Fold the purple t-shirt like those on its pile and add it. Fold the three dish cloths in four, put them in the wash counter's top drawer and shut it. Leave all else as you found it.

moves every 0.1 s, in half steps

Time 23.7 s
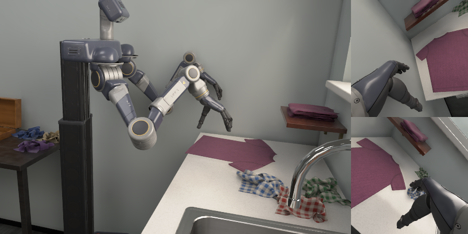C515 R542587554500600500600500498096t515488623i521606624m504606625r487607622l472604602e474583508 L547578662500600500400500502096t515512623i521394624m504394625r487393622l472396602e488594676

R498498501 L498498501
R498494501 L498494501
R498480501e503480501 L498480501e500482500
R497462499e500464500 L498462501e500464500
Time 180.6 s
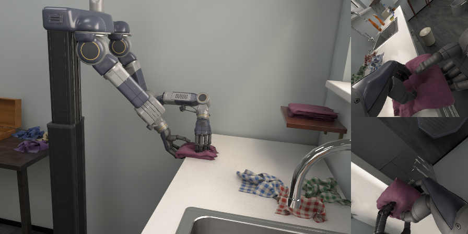C515 R517628596596517477483598504062t515508624i521585625m504586625r488586621l473583611e477568538 L532626594500600500506500600040t513481624i521426626m504427625r487431622l472430609e466582647

Rt500505500i500495500m500495500r500495500l499503498
Rt500505500i500495500m500495500r500495500l499508498
Rt500504500i500495500m500495500r500495500
Rt500504500i500495500m500495500r500495500
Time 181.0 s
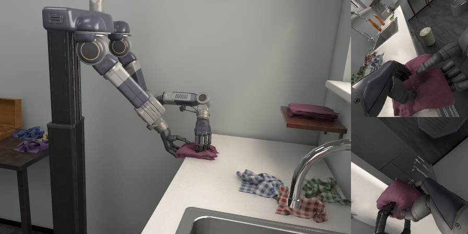C515 R517628596596517477483598504050t515514624i521578625m504579625r488579621l472588610e477568538 L532626594500600500506500600040t513481624i521426626m504427625r487431622l472430609e466582647

Rt500504500i500495500m500495500r500495500
Rt500504500i500495500m500496500r500495500
Rt500504500i500495500m500496500r500495500
Rt500504500i500495500m500496500r500495500
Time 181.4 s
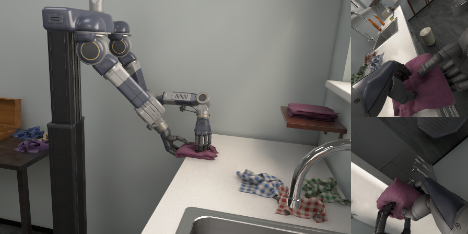C515 R517628596596517477483598504039t515519624i521572625m504574625r488573621l472590609e477568538 L532626594500600500506500600040t513481624i521426626m504427625r487431622l472430609e466582647

Ri500495500m500496500r500495500
Rt500503500i500495500m500496500r500495500
Rt500503500i500495500m500496500r500495500
Rt500504500i500495500m500496500r500495500
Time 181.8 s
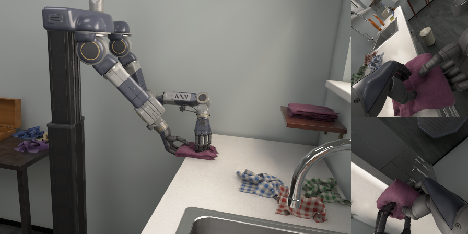C515 R517628596596517477483598504030t515522624i521565625m504568625r488567621l472590609e477568538 L532626594500600500506500600040t513481624i521426626m504427625r487431622l472430609e466582647

Rt500504500i500495500m500496500r500495500
Rt500504500i500495500m500496500r500495500
Rt500504500i500495500m500496500r500495500
Rt500504500i500495500m500496500r500495500
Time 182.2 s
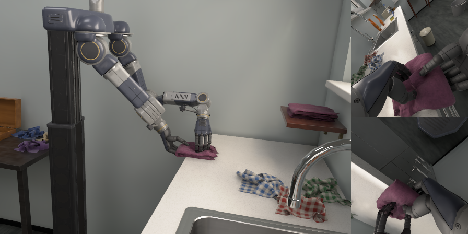C515 R517628596596517477483598504020t515527624i521559626m504563625r488561622l472590609e477568538 L532626594500600500506500600040t513481624i521426626m504427625r487431622l472430609e466582647

Rt500504500i500495500m500496500r500495500
Rt500504500i500494500m500496500r500495500
Rt500504500i500494500m500495500r500495500
Rt500505500i500493499m500495500r500495500
